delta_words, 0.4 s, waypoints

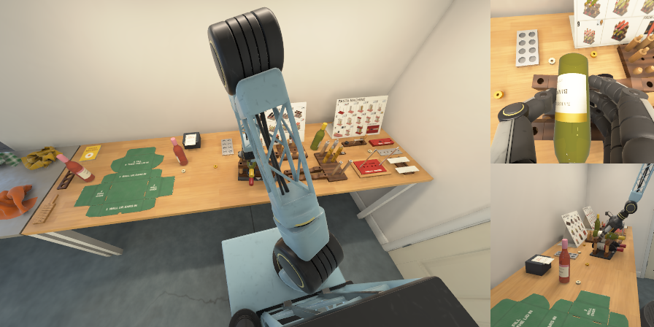R 38 767 680, 3 80 61, 100 0 -4, 50, tips 0 -37 175, 30 36 178, 0 37 178, -30 29 177. Base. Camera 922, 0 78 62, 100 0 0

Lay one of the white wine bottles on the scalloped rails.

R down 1 close 3t500500500i500500500m500501500r500500500 B500500500
